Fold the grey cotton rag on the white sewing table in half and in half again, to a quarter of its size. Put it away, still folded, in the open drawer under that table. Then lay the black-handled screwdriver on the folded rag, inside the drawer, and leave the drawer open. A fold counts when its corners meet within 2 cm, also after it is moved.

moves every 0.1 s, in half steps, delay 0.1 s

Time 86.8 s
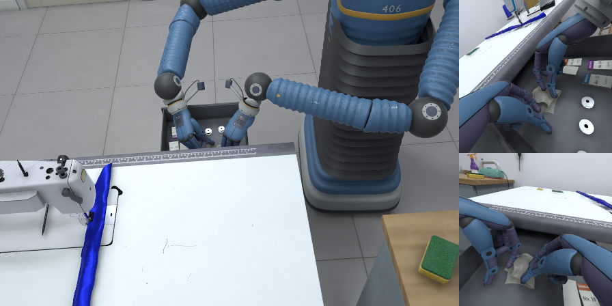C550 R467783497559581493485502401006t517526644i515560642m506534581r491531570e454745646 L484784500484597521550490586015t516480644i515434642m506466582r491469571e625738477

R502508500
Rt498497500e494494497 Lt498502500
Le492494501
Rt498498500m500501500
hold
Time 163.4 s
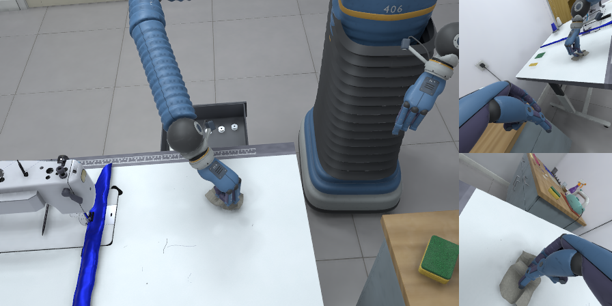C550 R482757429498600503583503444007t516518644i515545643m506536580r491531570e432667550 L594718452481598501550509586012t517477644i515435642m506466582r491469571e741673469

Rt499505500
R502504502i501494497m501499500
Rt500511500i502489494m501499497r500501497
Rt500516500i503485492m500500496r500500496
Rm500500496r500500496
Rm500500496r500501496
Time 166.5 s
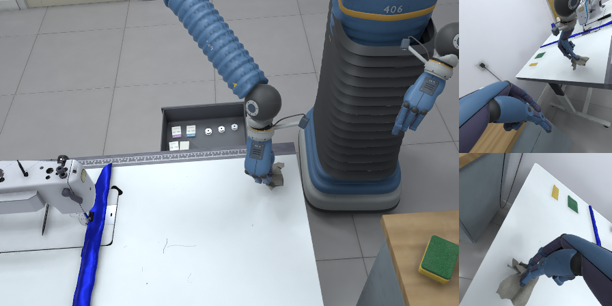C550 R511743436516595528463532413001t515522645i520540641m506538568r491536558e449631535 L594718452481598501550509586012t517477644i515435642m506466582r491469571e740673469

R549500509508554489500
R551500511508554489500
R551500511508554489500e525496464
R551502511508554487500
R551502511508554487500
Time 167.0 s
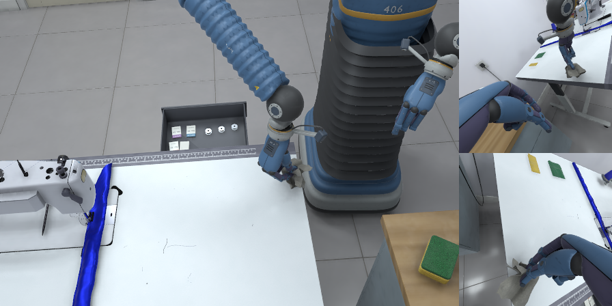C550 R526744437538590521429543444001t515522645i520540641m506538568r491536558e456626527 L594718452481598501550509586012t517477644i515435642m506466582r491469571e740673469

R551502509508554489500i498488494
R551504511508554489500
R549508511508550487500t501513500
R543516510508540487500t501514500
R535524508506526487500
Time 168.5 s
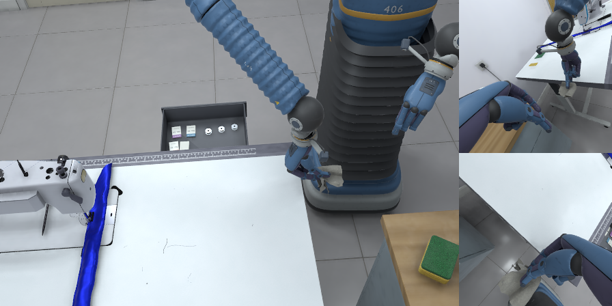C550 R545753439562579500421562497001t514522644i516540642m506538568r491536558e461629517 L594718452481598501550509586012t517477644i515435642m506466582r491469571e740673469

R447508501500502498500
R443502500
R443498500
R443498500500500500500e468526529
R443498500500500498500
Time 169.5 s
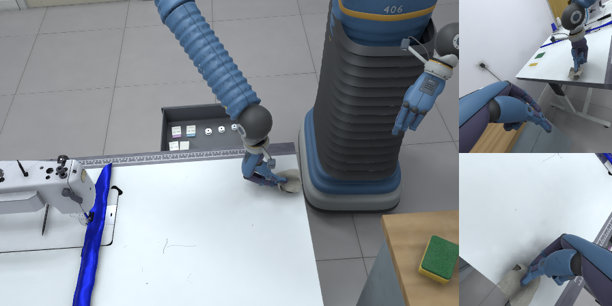C550 R516757438564576500424564498001t514522644i516540642m506538568r491536558e446640533 L594718452481598501550509586012t517477644i515435642m506466582r491469571e740673469

hold
hold
R502496502500500500500
hold
R500494502 L499498504
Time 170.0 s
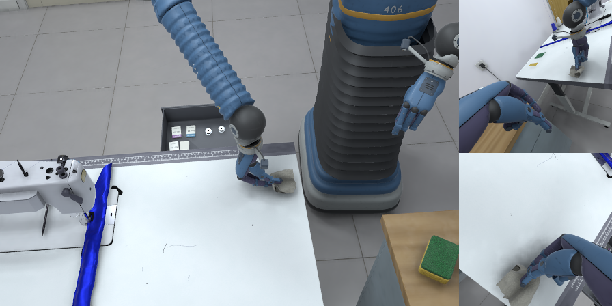C550 R513757438564577500423564498001t514522644i516540642m506538568r491536558e445640535 L594719452481598501550509586012t517477644i515435642m506466582r491469571e740673469

R494484509501498496500 L489502514500502500500
R484470520502494490500 L475508528502506500500
R471458535503490482500 L453516546502512500500
R463454548504486478500 L436522560502516500500e436512470
R457464568503488484500 L427526568502516500500e425516466
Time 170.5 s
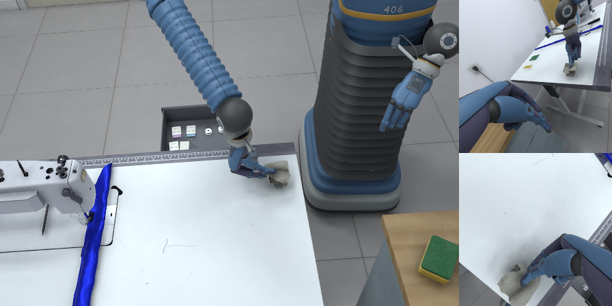C550 R509750444571570504430571495002t514522644i516540642m506538568r491536558e439644543 L586722459481598503555508583012t517477644i515435642m506466582r491469571e735675466

R455474583500490490500 L424526570502516500500e423520466
R458486588499492494500 L429528567502518500500e422524470
R462494587499492496500 L434524563502516502500e427520475
R465498581500492498500 L441522556502514502500
R470500574500494498500 L446520553502514500500
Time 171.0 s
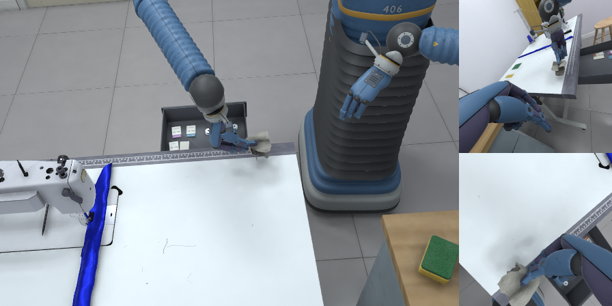C550 R497746465576564510436576489002t514522644i516540642m506538568r491536558e427667573 L567729477482598508567507574012t517477644i515435642m506466582r491469571e715678458

R473500568500494498500e496650581 L448518550502512500500
R468500576500492498500e507638583 L442520553502514500500
R459500592500492498500e522632593 L433526557502516500500
R456508600499492496500e533628601 L432530553502516500500
R456516596499490496500 L440524542502512502500
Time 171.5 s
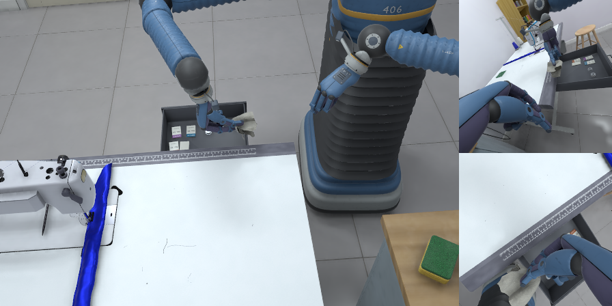C550 R488747486577563514439578484002t514522644i516540642m506538568r491536558e427708599 L550736491483598512576505564012t517477644i515435642m506466582r491469571e695684454

R466542577500492498500 L450528530502508502500
R479560549500496502500 L456522520500506502500e445520498
R491576527 L458524517500506500500e447516499
R498584512499498504500 L457524513500506500500e447520501
R496582501499500506500 L455528510e449526501
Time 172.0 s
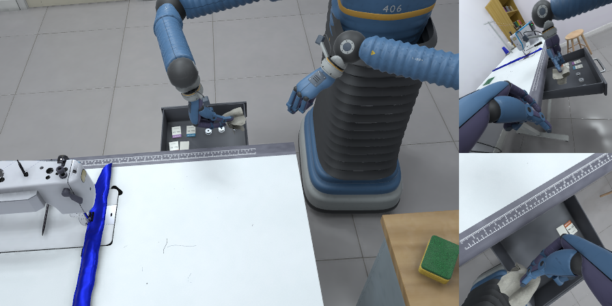C550 R481762501576562517441578481002t514522644i516540642m506538568r491536558e436729618 L537744497484598514581505558012t517477644i515435642m506466582r491469571e680689453

R487568496499500508500 L456524508500504502500e451522503
R477554494496500511500 L457526511500506502500e450522505
R467540492495500515500 L457526511500506500500
R461528489495502517500 L458526509500504500500
R461518489493502515500 L458526509500504502500e456540508
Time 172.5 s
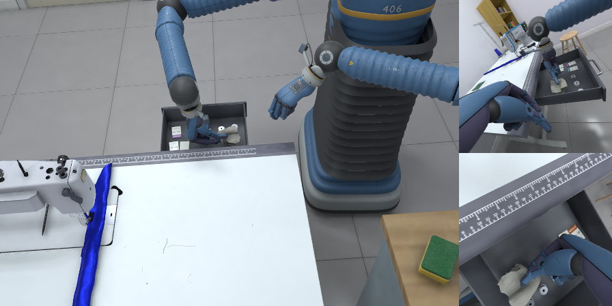C550 R474779499570569516434572479002t514522644i516540642m506538568r491536558e437730620 L524752500485598515584505554012t517477644i515435642m506466582r491469571e667694454

R465512490493500515500 L458526509500506502500e457566513
R469508492495500515500 L458526509500506502500e460584517
R473502491495500515500 L460524509500504500500e462586522
R477500492496500513500 L466520508498504500500e464564520
R484500497496500509500 L479512506
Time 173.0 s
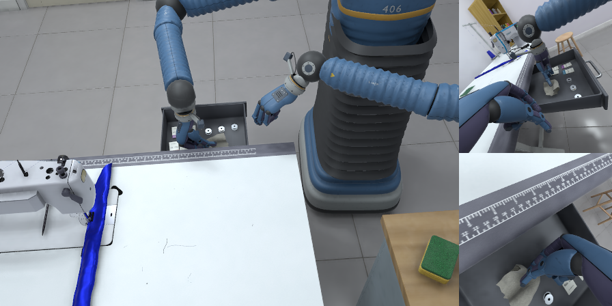C550 R465783496560579512425561476002t514522644i516540642m506538568r491536558e436728619 L513759502486598516586505551012t517477644i515435642m506466582r491469571e657710457

R494498501
R500496500 L500498500m499499501
R502496500 L502496500
hold
hold
R504494503i502488494
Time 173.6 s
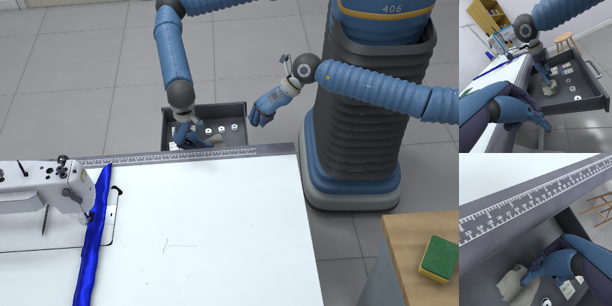C550 R463784496558581511423559475002t514522644i516540642m506538568r491536558e436728619 L511761502485598515587505550012t517477644i515434642m505465583r491469571e655714459

R508492503t501510500i501496497m501499501r500498503
R509490504t501504500i500510500m501498504r500498506
R509490504t500501500i499518501m500497510r500496511 Lt499506499m501500500
R508490503t499499500i499518501m500498507r500497509
R508492503r500499506
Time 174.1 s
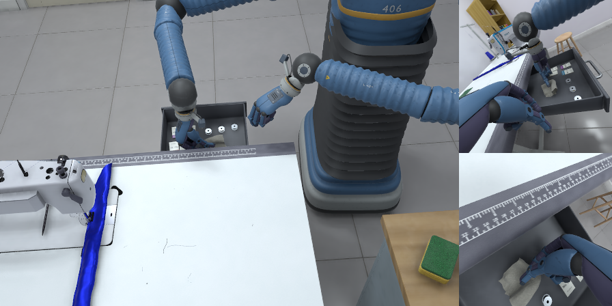C550 R465783496558581511423559475006t517524645i515554642m506536573r491532567e436728620 L511761502485598515587505550013t517478644i515434642m506465583r491469571e655714459

R506494503i500503500m500500503r500500502
hold
hold
R488490498 L496498501502496500500
R473484493m500500503 L489498502504490501500
R469478490498498502500 L481500503504484499500
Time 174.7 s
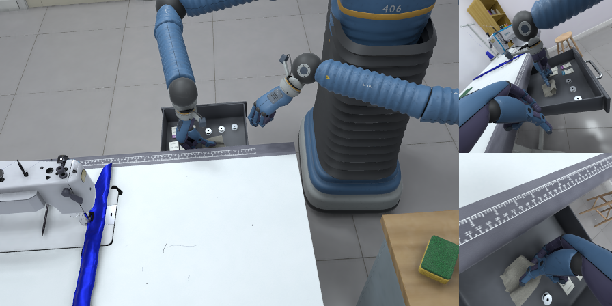C550 R464782496558581511423559475010t516523645i515560642m506536575r491531570e436728620 L510761502485598516586505551014t517479644i515434642m506465583r491469571e654714459

R475474493491494504500 L473502503504478499500
R488464498480488509500 L467504504506472499500
R499458504469480513500e524532545 L463504503509468497500
R509462506463474512500e535542555 L461504503509466497500e439516522
R515472507462470509500e542550558 L459504503507466497500
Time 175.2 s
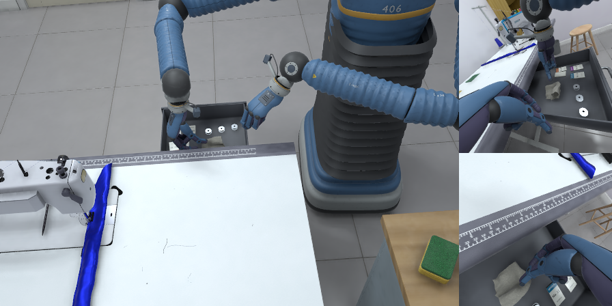C550 R459775494553585505423550461010t516523645i515560642m506536576r491531570e439731624 L502762502483597518573500568014t517479644i515434642m506465583r491469571e644719462

R515482507462466505500e545552555 L461504503506466499500
R513492506463464502500 L465508504508466499500t498503499
R511496506465462500500 L471512501507470497500
R513494504465462500500 L476508500504476499500
R515494505465462500500 L481512503502486500500
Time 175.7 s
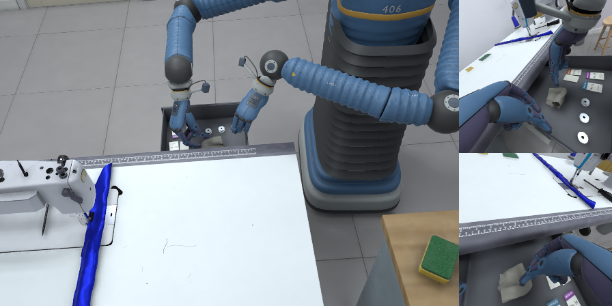C550 R462772495549587492440528425010t516523645i515560642m506536576r491531570e450744638 L492765503479596520549492587014t516479644i515434642m506465583r491469571e631724469

R515496507465462500500 L483518503502494500500
R515498507465462500500 L483520503
R515500507465462500500 L486522501e479506513
R515500505465464500500 L487526502498500500500e483510513
R513498504469466501500 L489526502m501500499e486532520
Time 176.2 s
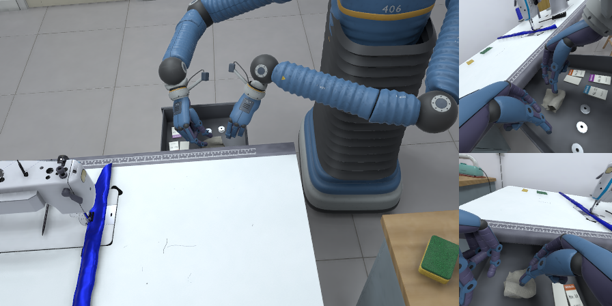C550 R465771495553583483471500404010t516523645i515560642m506536576r491531570e461754645 L487771503478595520543491590014t516479644i515434642m506465583r491469571e626727472

R509498504478474500500 L491522503e489546525
R508498503484482499500 L493516503e492542521
R506496503 L498508502
Lt498504499
hold
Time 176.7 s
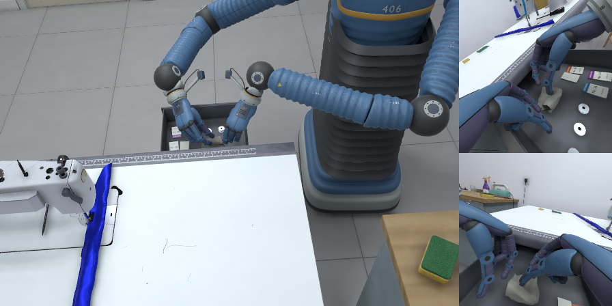C550 R468772496557579480491482402010t516523645i515560642m506536576r491531570e466762645 L484777503479596520543491590014t517478645i515435642m507465582r491469571e625735476

hold
hold
hold
R504496499498500502500 L499504496
R507498495 L496510489
R509498494 L496514489m500500499
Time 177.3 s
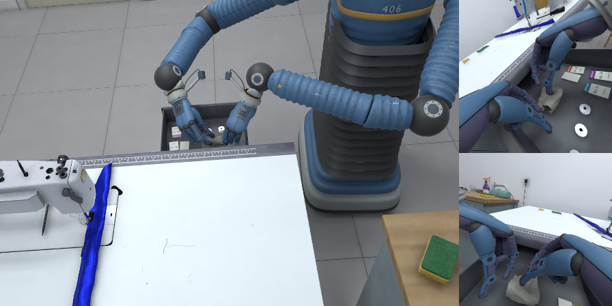C550 R468772495557579479491481402010t516523645i515560642m506536576r491531570e466762645 L484778502478596520543491590014t517479645i515435642m507465582r491469571e625735476

R509498494 L497514493m499500500
R509498494 L498514498m500499500
R509498494 L500512500m501500500
R509498494 L500512502m501500500e494516513
R507498495 L500512502e493524517
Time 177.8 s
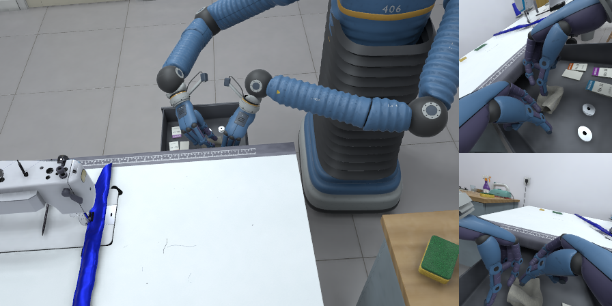C550 R470772493557579479491481402010t516523645i515560642m506536576r491531570e466762644 L483783500479596520543491590014t517479645i515435642m507465582r491469571e624737477

R505498497 Lm500500499e494520513
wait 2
Lm500500499
Lt498503500m500500498
L502498502
L502500502
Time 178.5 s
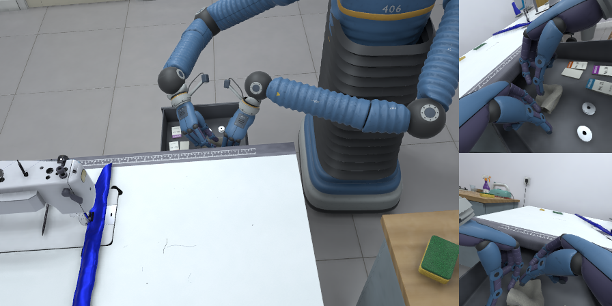C550 R471773492557579479491481402010t516523645i515560642m506536576r491531570e466762643 L483784501478596520543491590014t517479645i515435642m506466582r491469571e625740479

L500502502
L500502502
L501504504
hold
L502502502i500499501
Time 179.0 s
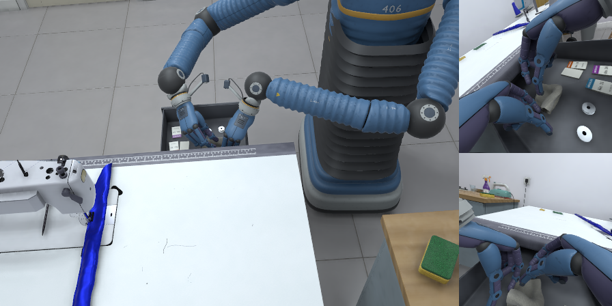C550 R471773492557579479491481402010t516523645i515560642m506536576r491531570e466762643 L482785501478596519543492590015t516481645i515435641m506466581r491469571e625741479

hold
Li500499502
R504498501
R504506501498498500500 L501504504
R506514499
R506518499 L501504504
R506516501498500502500 L502502502i500498501
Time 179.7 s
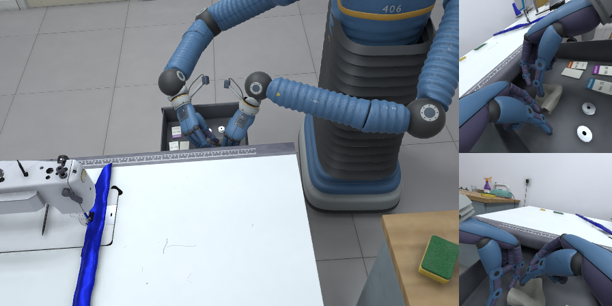C550 R471775492557579479491480402010t516523645i515560642m506536576r491531570e466764643 L483784501478596519543492590015t516481645i515436642m506466581r491469571e624741479

R503512505496500501500
R503510509496500501500
R502506513496500501500
R499504514494500501500
R499502516494500501500
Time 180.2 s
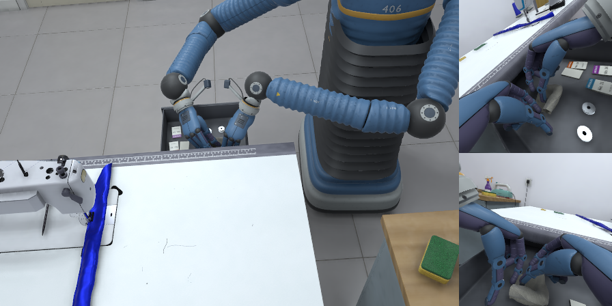C550 R472779493557579476492477403010t516523645i515560642m506536576r491531570e470766645 L483784501478596519543492590015t516481645i515436642m506466581r491469571e625741479

R499502516494500501500 Li499497501
R498504514494500501500
R498504514494500501500
R498502514494500501500
R499502514494500499500
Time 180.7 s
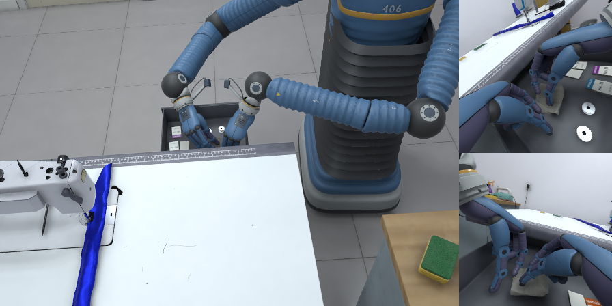C550 R471781497556578472492471405010t516523645i515560642m506536576r491531570e476770648 L482784501478596519543492590015t516481645i515436642m506466581r491469571e624741479

Li500497501
hold
R500496500
hold
hold
L504494503503500505500
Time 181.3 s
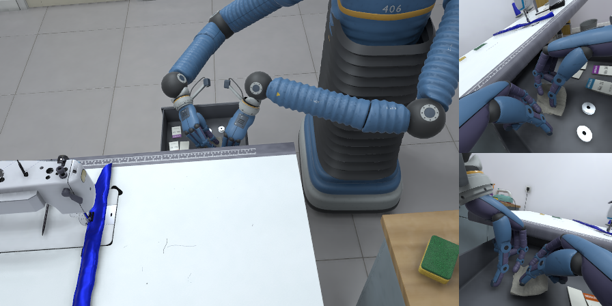C550 R470782498557577470492469405010t516523645i515560642m506536576r491531570e479771650 L483784501478596519543492590015t516481645i515436642m506466581r491469571e625741479

L503490505507498507500i500496501
L503490509510498512500
L500490512510498514500i500502499
L499494508506498511500
L497500506505498507500
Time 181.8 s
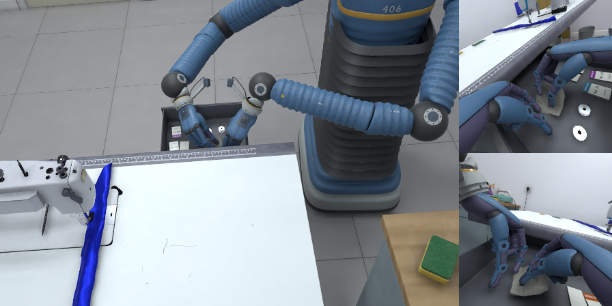C550 R470782498557577470492469405010t516523645i515560642m506536576r491531570e479771650 L482783502471592525542490590017t516481645i515432643m506466581r491469571e628745479

L495506505i500501500
L495508503
L498504502
hold
hold
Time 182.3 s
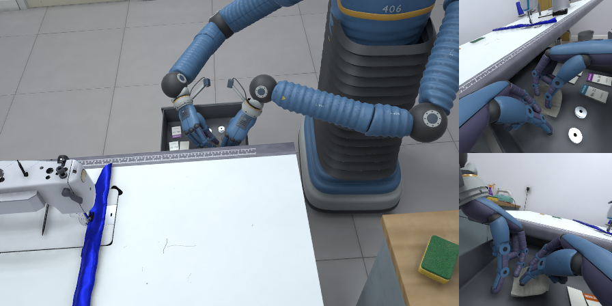C550 R471782498557577470492469405010t516523645i515560642m506536576r491531570e479771650 L481784503467591526542489590015t516481645i515436642m506466581r491469571e628747481

hold
L502502502
hold
L502502502i499498501
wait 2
R502502502 Li500497501
R504506503 L502504502
R503504507498500502500
R500500510496500501500t498500500 Li499497502
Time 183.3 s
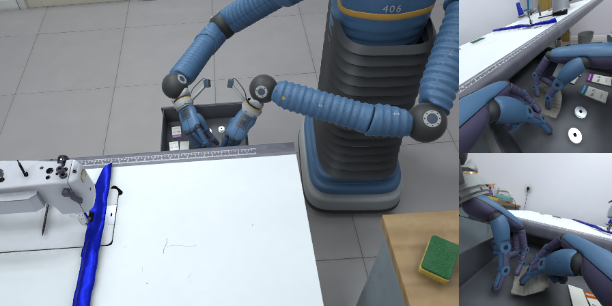C550 R471783498556577470492469405010t516523645i515560642m506536576r491531570e479772650 L481785503467591526542489590015t516481645i515436641m506466581r491469571e628748481

R500500512494500501500 L502502500i499496502
R498498512
R498498512t497498499
R498498512t496497499
R500498512 Li499495502
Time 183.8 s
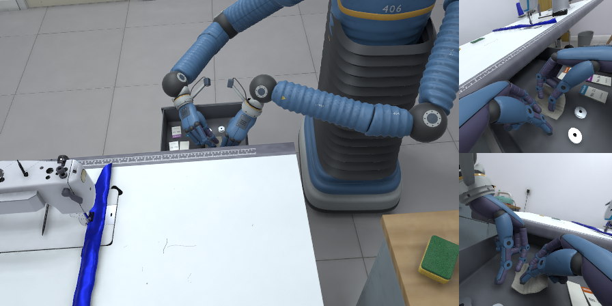C550 R470783501556576467492466406008t517525645i515560642m506536576r491531570e483773652 L480784503467591526542489590015t516481645i515436642m506466581r491469571e628748481

R500498512t496496499
Rt496496499
Rt496496499 L502504500
Li499494501
Rt496495499
Rt495495499 L502496500500500500500
L504492501498500498500
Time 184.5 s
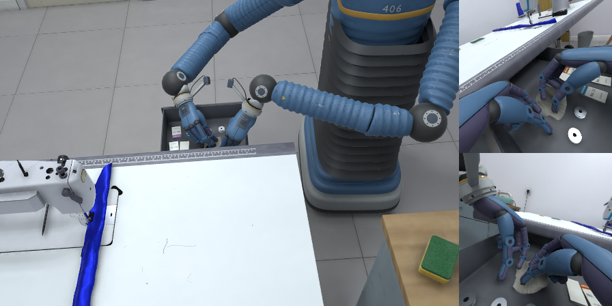C550 R470783503556576467492466406009t516525644i515560642m506536576r491531570e484773653 L480784503467591526542489590015t516481645i515436642m506466581r491469571e628748481

Rt495495499 L506492499495502493500i499495501
Rt495495499 L506486499496502491500i499498501
R502498502t495495499 L506480499496502491500i500503500
L507476495496502491500i501505499
Rt495495499 L505476493496502489500
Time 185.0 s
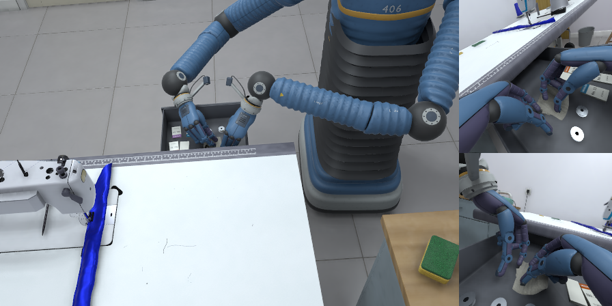C550 R470783503556576467492466406010t515523644i515560642m506536576r491531570e484773653 L482782503472593524543490590018t516481645i514431644m506466581r491469571e626744480

Rm501500502 L506478491496500489500
L503482492497500493500
L503488494499500496500
Rt495495499
hold
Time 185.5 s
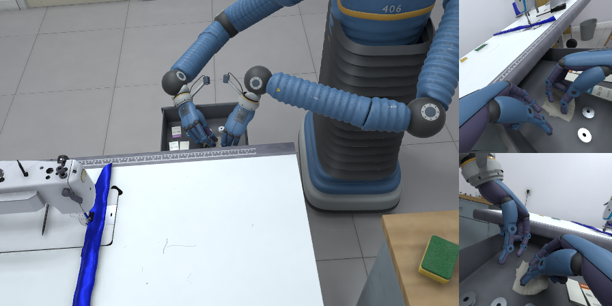C550 R470783503556576467492466406010t515523644i515560642m506536576r491531570e484773653 L483778500480596521542489590016t516481645i515435643m506466581r491469571e624739478

hold
L503500507501500504500
L502504513503500509500e508514503
L501508516506500513500e513522504
L501510518505498515500
L501510516506498513500
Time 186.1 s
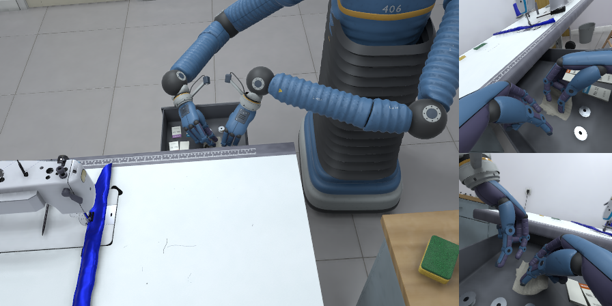C550 R470783503556576467492466406010t515523644i515560642m506536576r491531570e484773653 L483779502475594523543489590016t516481645i515435643m506466581r491469571e626742479

L501506514504498511500
L501508508503500507500
L499510504t499501499m500500499
L498508502
L497508504
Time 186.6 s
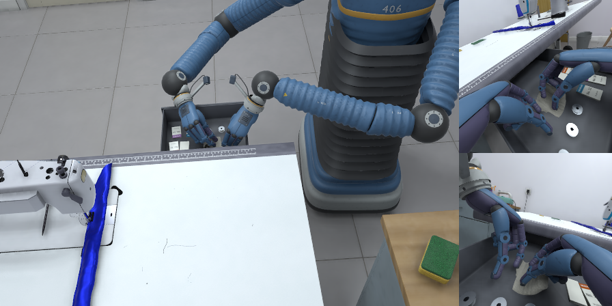C550 R470783503556576467492466406010t515523644i515560642m506536576r491531570e484773653 L482783505467591526543490590016t516481644i515435643m506466581r491469571e629748480

Rt494495499
hold
Lt498503500
hold
hold
L500500502t499501500
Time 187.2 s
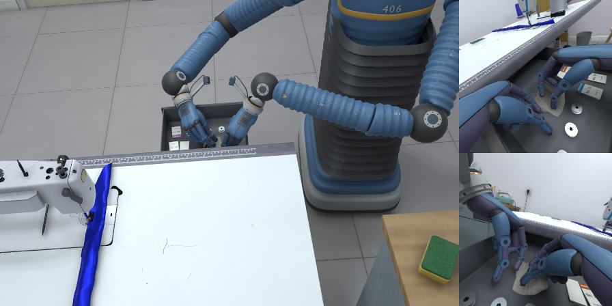C550 R470783503556576467492466406010t515523644i515560642m506536576r491531570e484773653 L482784505467591526543490590016t516481645i515435643m506466581r491469571e629748481

L500502502
L499502504
hold
Rt494495499
L502502502
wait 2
L500492500500500500500
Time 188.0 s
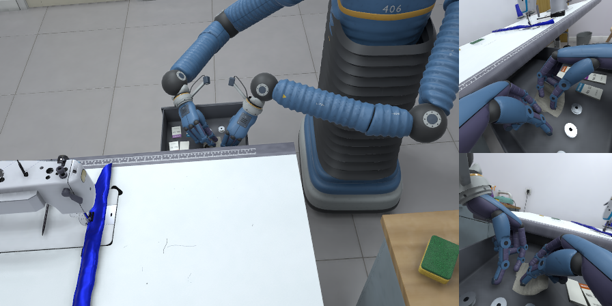C550 R470783503556576467492466406010t515523644i515560642m506536576r491531570e484773653 L481785505467591526543490590015t516481645i515436642m506466581r491469571e629749481

L500490500i499498501
L498494498i500499500
L498502498
L500502498i500501500
hold
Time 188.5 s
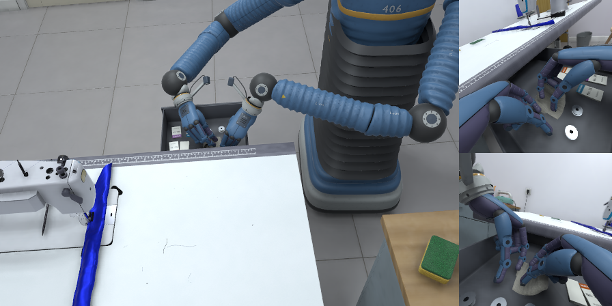C550 R470783503556576467492466406010t515523644i515560642m506536576r491531570e484773653 L480784505467591526543490590016t516481645i515435642m506466581r491469571e628748481

hold
hold
hold
L502500502
L500502502i500499500
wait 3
L501500504499502496500
L499500504497506491500i499498501
L498500502496510487500
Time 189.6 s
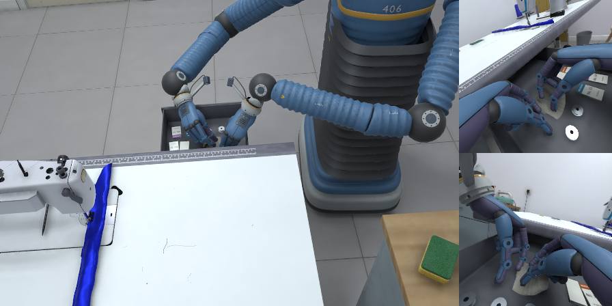C550 R470783503556576467492466406010t515523644i515560642m506536576r491531570e484773653 L480785505469592525544490589016t516481645i515435642m506466581r491469571e628748481

L496500501493514484500i499498501
L495498503491516482500
L497498504493514482500
L497500504494512487500
L499500504496508491500i500497501
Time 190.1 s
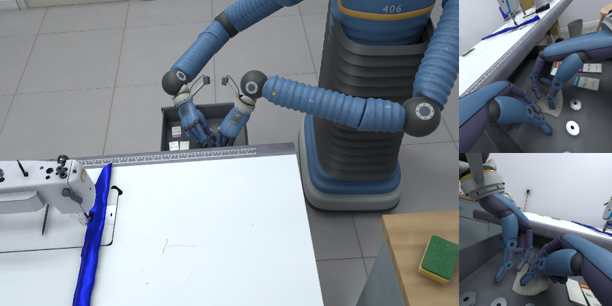C550 R470783503556576467492466406010t515523644i515560642m506536576r491531570e484773653 L480784505485596522553489584015t516481645i515436642m506466581r491469571e621741480

Li500496501
L502500500
Rt493495499
Li499496502
hold
L502502502
hold
L502504502500500498500
Rt494496499 Li500495502
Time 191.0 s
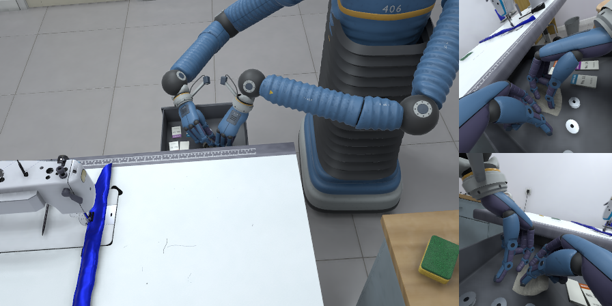C550 R470783503556576467492466406010t515523644i515560642m506536576r491531570e484773653 L480784505488597520554489583015t516481645i515436642m506466581r491469571e620739480

hold
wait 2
R504494501 Li499494501
R508488501498500502500
R512492500
R512498502t498500500m500500503
